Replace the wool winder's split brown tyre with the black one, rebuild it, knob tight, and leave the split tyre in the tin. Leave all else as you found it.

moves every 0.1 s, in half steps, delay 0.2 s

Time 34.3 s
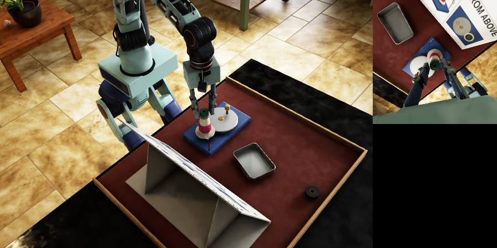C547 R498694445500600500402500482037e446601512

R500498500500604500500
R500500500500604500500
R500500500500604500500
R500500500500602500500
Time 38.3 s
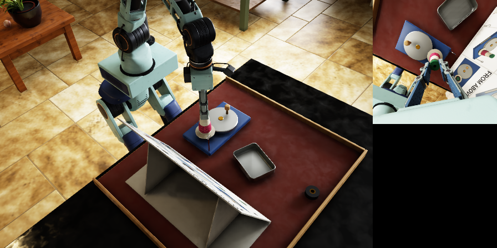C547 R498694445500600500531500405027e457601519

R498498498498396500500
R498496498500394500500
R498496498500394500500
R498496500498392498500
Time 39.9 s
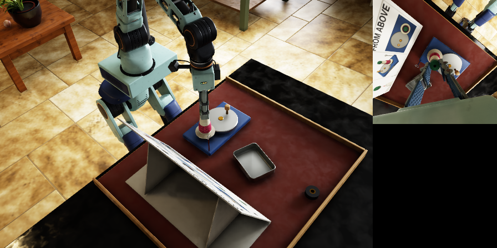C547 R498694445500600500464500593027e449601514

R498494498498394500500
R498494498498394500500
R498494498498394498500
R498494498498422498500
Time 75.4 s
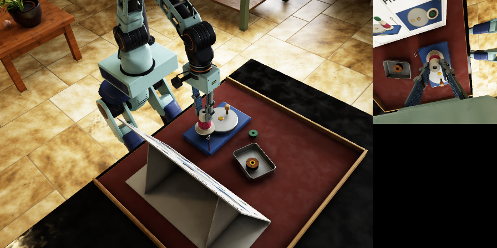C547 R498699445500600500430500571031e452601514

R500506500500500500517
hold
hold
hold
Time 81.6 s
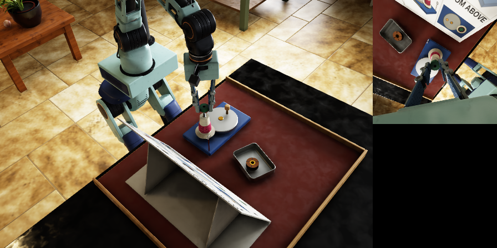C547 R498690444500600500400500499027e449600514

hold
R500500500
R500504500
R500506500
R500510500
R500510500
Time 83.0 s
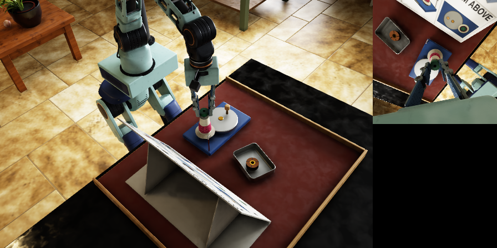C547 R498693445500600500400500499027e449601514

hold
hold
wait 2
R498502500500516500500
R498502500500536500500
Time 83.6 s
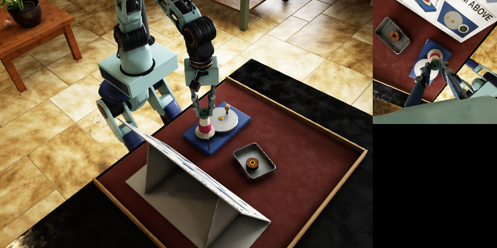C547 R498693445500600500400500499027e449601514

R500502500500566500500
R500502500502592500500
R500502500502604500500
R500502500500606500500
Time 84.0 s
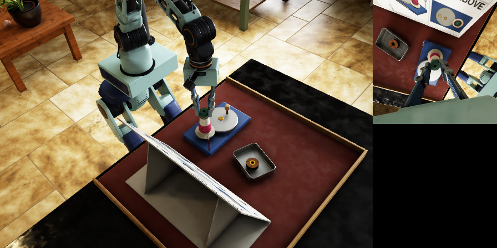C547 R498693445500600500410500544027e450601514

R500502500500606500500
R500502498500606500500
R500502498500608500500
R500502498500608500500
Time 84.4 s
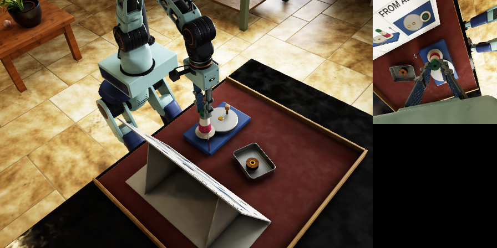C547 R498693445500600500469500595027e452600516

R500502498500606500500
R500502498500606500500
R500502498500606500500
R500502498500606500500
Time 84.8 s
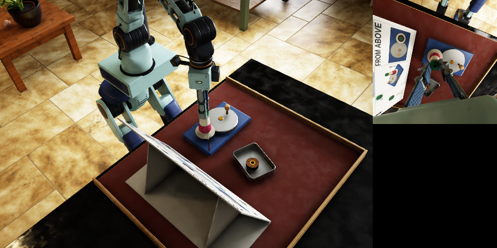C547 R498693445500600500548500588027e453601517

R499502496500608500500
R499502496500606500500
R499502496500606500500
R499502496500606500500
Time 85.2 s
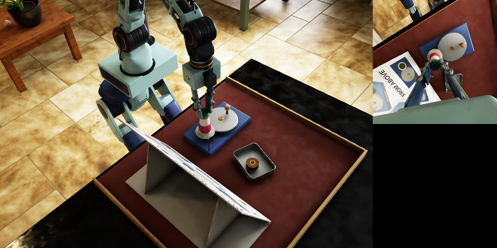C547 R498694445499600500596501527027e455601518

R499502496500608500500
R497502496500606500500
R497504496500606500500
R497504496500606500500
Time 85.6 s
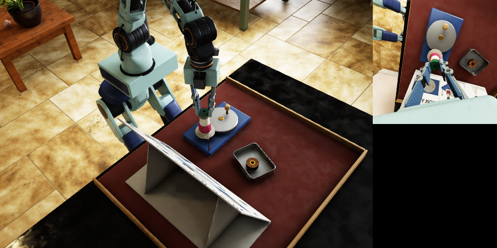C547 R499694445499600500586501450027e457601519

R497504496500608500500
R497504496500606500500
R497504496500606500500
R498504498500606500500
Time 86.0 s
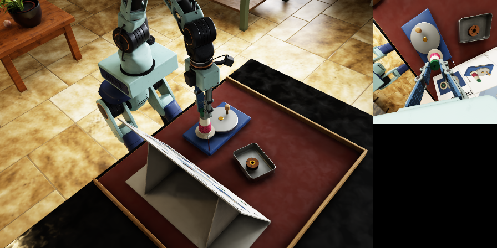C547 R499694445500600500533500406027e460601520

R498504498500608500500
R498504498500600500500
R498504498500562500500
R498504498500522500500
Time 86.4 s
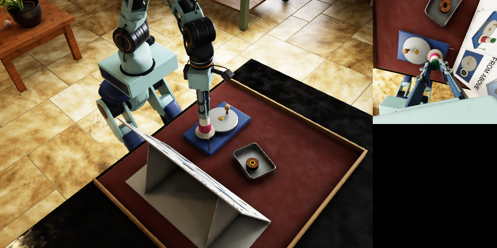C547 R499694445500600500456500410027e462602522

hold
hold
R500500500500500500500
hold
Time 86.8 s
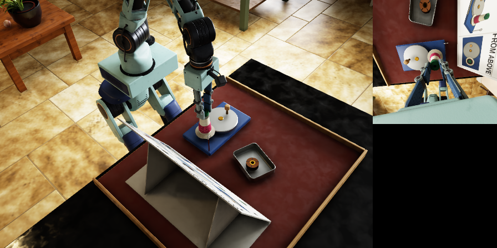C547 R499694445500600500440500420027e462602522

hold
hold
R500500500500500500514
R500500500500500500510
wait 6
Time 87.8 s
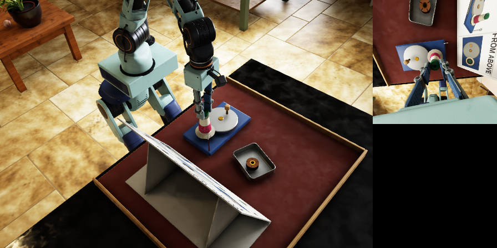C547 R499694445500600500440500420037e462602522

R500500500500496500500
R500502498500464500500
R498502498500424500500
R498502500500400500500
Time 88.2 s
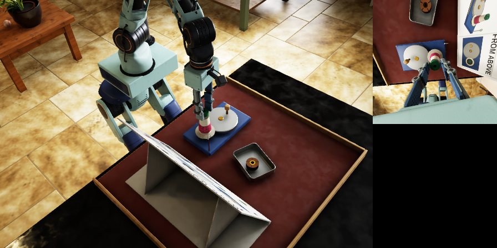C547 R499694445500600500449500414037e462602522

R498500500500396500500
R500500500500396500500
R500500500500396500500
R500500500500396500500
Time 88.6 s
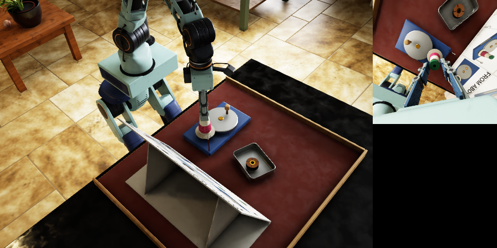C547 R498694445500600500532500405037e459601520

R500500500498396500500
R500500500498398500500
R500500500500396500500
R500500500500396500500
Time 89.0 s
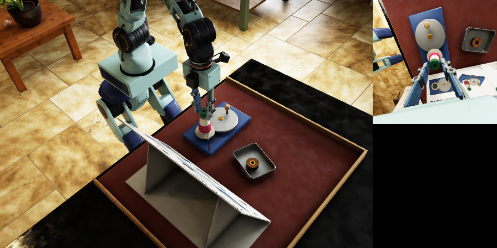C547 R498694445500600500590500456037e457601519

R500500500500398500500
R500500500500396500500
R500500500500396500500
R502500500500396500500
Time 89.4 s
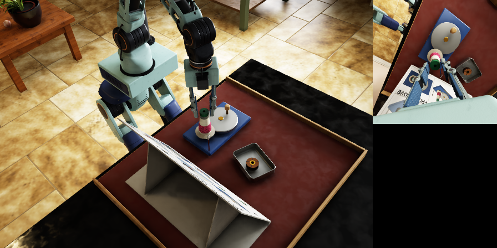C547 R498694445500600500597500523037e455601517

R502500500500398500500
R500500500500398500500
R498500500500396500500
R500498500498396500500
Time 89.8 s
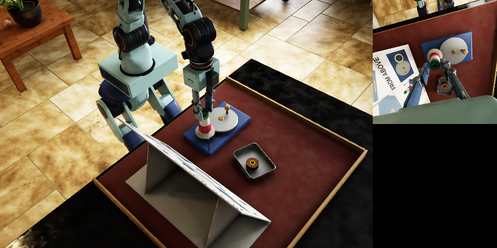C547 R498694444500600500553500585037e453601516

R500500500498398500500
R500500500500396500500
R500500500500396500500
R500500500500396500500
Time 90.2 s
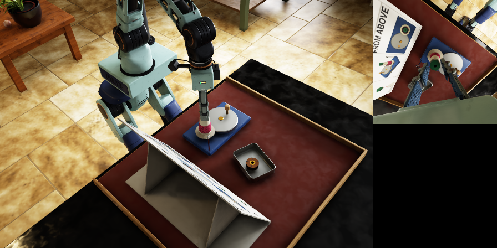C547 R498694445500600500477500597037e451601515

R500500500500396500500
R500500500500396500500
R500500500498396500500
R500500500498396500500
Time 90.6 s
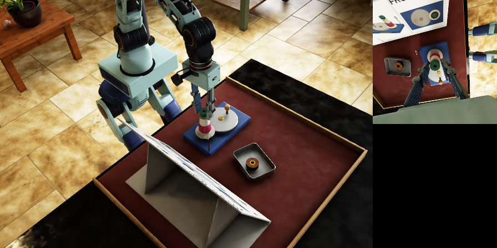C547 R498694444500600500415500553037e449601514

R500498500500398500500
R500500500500432500500
R500500500500472500500
hold
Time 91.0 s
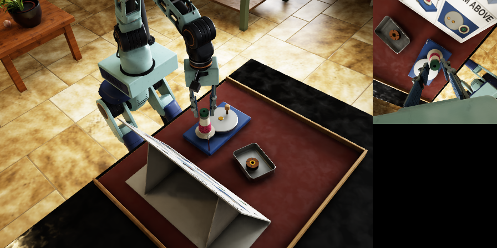C547 R498694445500600500401500486037e448601513

R500500500500502500484
hold
hold
R498500500500500500500
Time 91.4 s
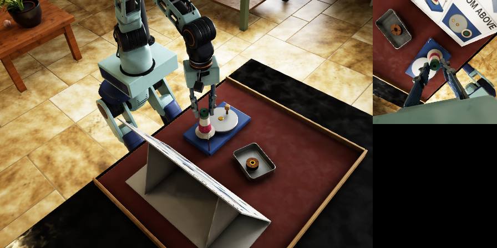C547 R498694445500600500401500486027e448601513

R498500500500502500500
R498500500500536500500
R498500500500576500500
R500500500500598500500
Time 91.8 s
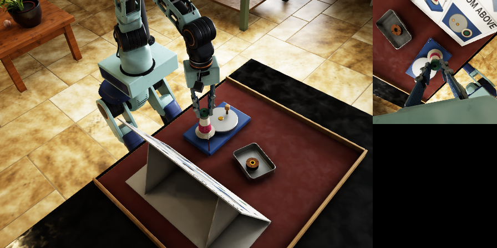C547 R498694445500600500400500496027e448601513

R500500500502604500500
R500500500502604500500
R500500500500602500500
R500500500500580500500
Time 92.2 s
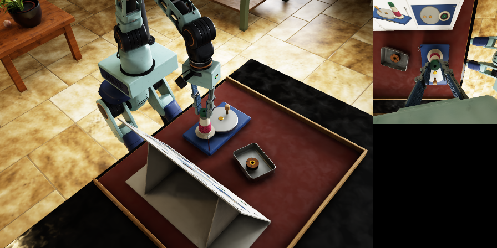C547 R498694445500600500432500573027e450601514

R500500498500554500500
R500500498500538500500
R500500498500534500500
R500500498500534500500
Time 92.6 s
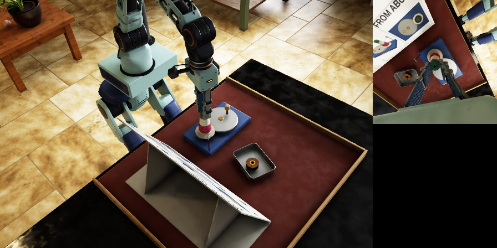C547 R498694445500600500466500594027e451601515

R500500498500536500500
R500500498500558500500
R500500498500584500500
R500500498500600500500
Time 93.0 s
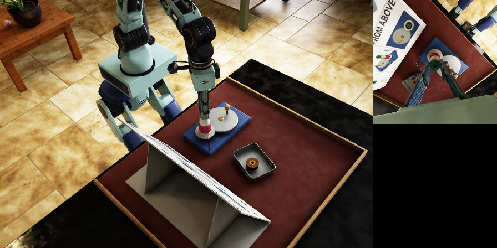C547 R498694445500600500504500600027e451600515

R500500498500602500500
R500500498500580500500
R500500498500554500500
R500500498500538500500
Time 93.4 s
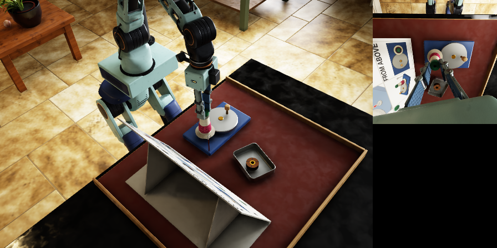C547 R498694445499600500560501580027e453601516

R500500498500536500500
R500500498500536500500
R499500496500536498500
R499500496500558498500
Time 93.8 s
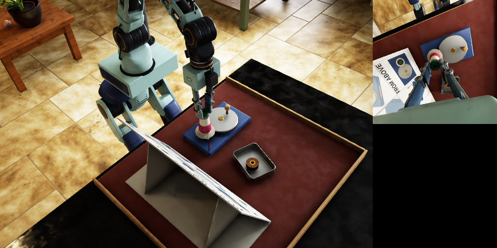C547 R498694445499600500580501559027e454601517

R499500496500584500500
R499500496500598500500
R499500496500602500500
R499500496500582500500
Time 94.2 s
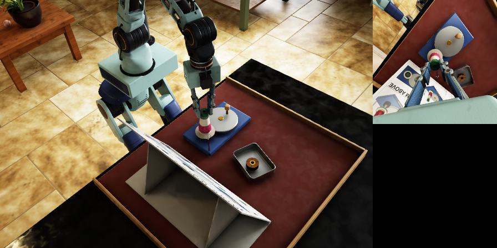C547 R498694445499600500600501507027e455601517

R497500496500554500500
R497500496500538500500
R497500496500536500500
R497500496500536500500
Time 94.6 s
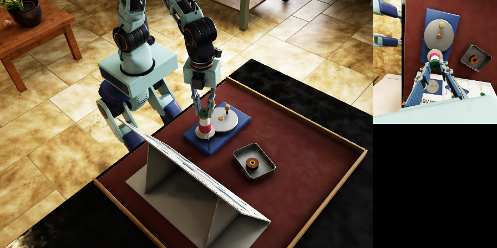C547 R498694445499600500591501458027e456601518

R497500496500536500500
R497500496500558500500
R497500496500584500500
R497500496500600500500
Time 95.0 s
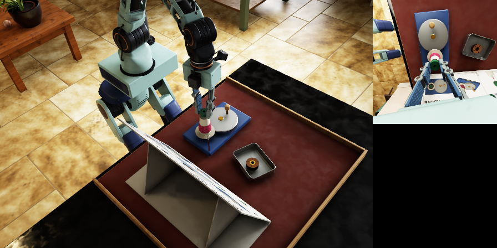C547 R499694445500600501574501433027e457601518

R498500498500606500500
R498500498500604500500e516502512
R498500498500604500500
R498500498500604500500
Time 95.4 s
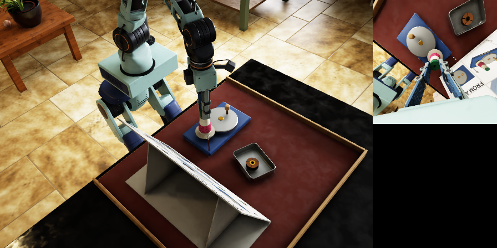C547 R499694445500600501506501400027e460601520

R498502498500602500500
R498500498500570500500
hold
R498500498500506500500
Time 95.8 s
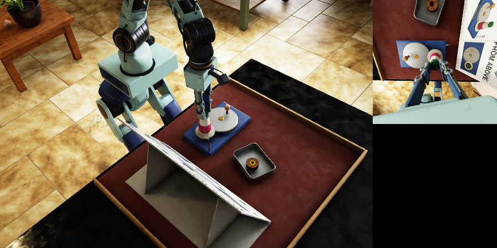C547 R499694445500600500441500419027e462602522

hold
hold
R498500498500498500514
R498500498500498502510
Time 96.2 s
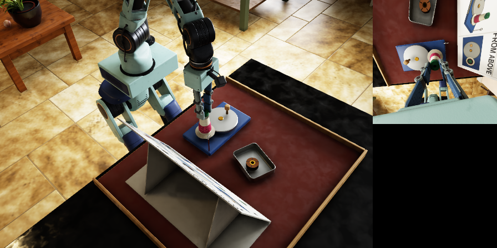C547 R499694445501600500440500420027e462602522

hold
hold
R500500502500496500500
R500500502500464500500
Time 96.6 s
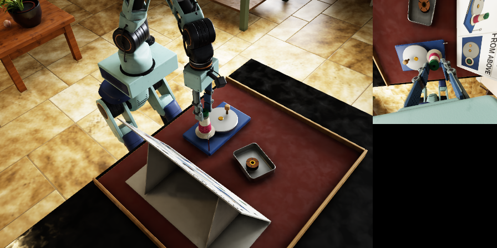C547 R498694444500600500440500420037e463602522

R500500500500424500500
R500500500500402500500
R500500500500396500500
R500500500500396500500
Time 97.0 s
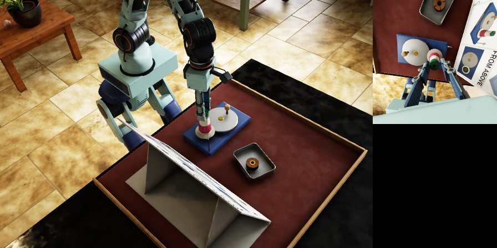C547 R498694445500600500484500401037e461602521

R500500500500394500500
R500500500500396500500
R500500500500398500500
R500500500500396500500
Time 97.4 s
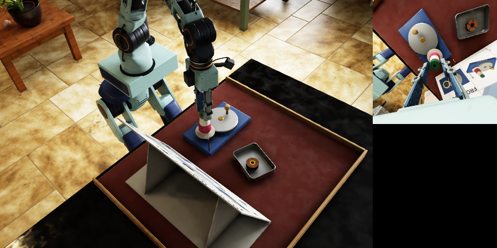C547 R498694445499600500558500419037e458601519

R500500500500396500500
R500500500500398500500
R500500500500396500500
R500500500500396500500
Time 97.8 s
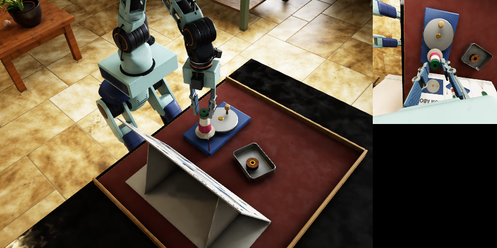C547 R498694445499600500600501493037e456601518

R500500500500396500500
R500500500500398500500
R500500500500396500500
R500500500500396500500
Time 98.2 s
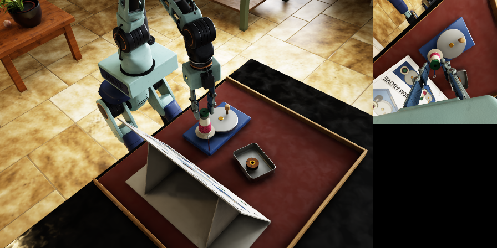C547 R498694445500600500575500566037e454601517

R500500500500396500500
R500500500500396500500
R500500500500396500500
R500500500500396500500
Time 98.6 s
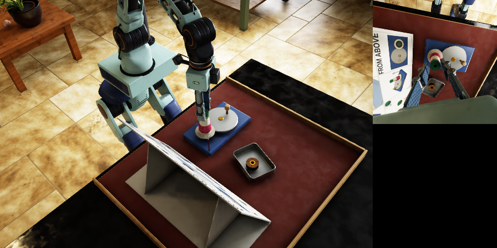C547 R498694445500600500507500600037e452601516

R500500500498396500500
R500500500498396500500
R500500500500396500500
R500500500500396500500
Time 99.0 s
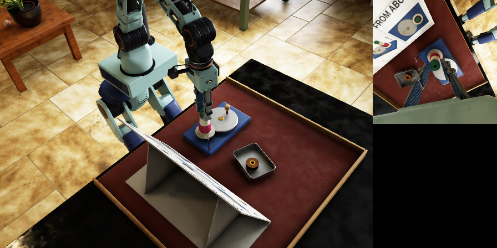C547 R498694445500600499434500575037e450600515

R500500500500398500500
R500500500500398500500
R500500500500400500500
R500500500500430500500
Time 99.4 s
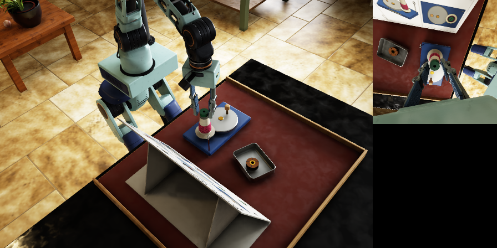C547 R498694445500600500400500507037e448601513

hold
hold
R500500500500500500484
hold
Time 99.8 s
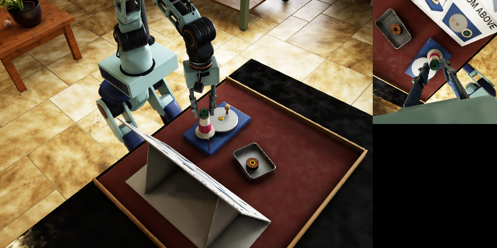C547 R498694445500600500401500485037e448601513

hold
hold
hold
hold
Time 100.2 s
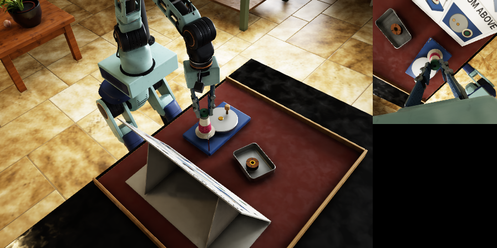C547 R498694445500600500401500485027e448601513

R500500498500504500500
R500500498500536500500
R500500498500576500500
R500500498500598500500
R500500498500604500500
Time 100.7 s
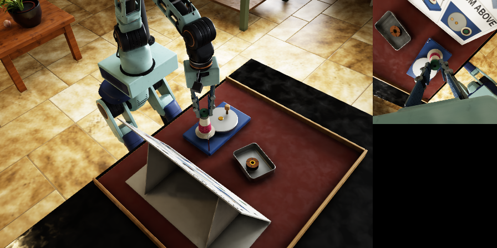C547 R498694445500600500400500504027e448601513

R500500498500604500500
R500500498500606500500
R500500498500606500500
R500500498500604500500
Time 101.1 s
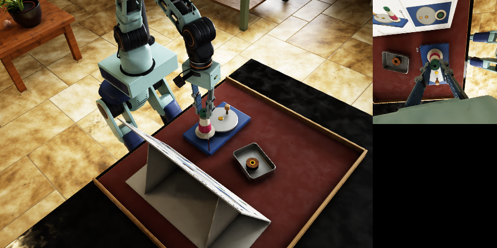C547 R498694445500600500439500580027e450601514

R500500498500604500500
R500500498500604500500
R500500498500604500500
R500500498500606500500
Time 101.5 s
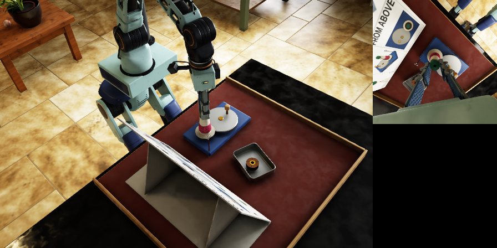C547 R498694445500600500503500600027e452601516

R500500498500604500500
R500500498500602500500
R500500498500580500500
R500500498500554500500
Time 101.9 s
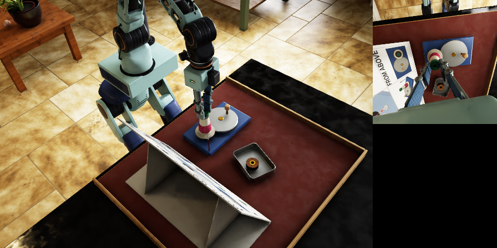C547 R498694445499600500579501561027e454601517

R498500498500538500500
R498500498500534500500
R498500498500534498500
R498500498500536498500
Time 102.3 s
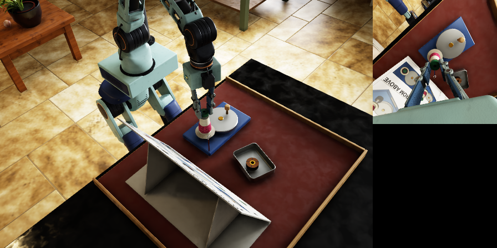C547 R498694445499600500594501534027e454601517

R500500498500556500500
R500500498502584500500
R498500498500600500500
R498500498500604500500
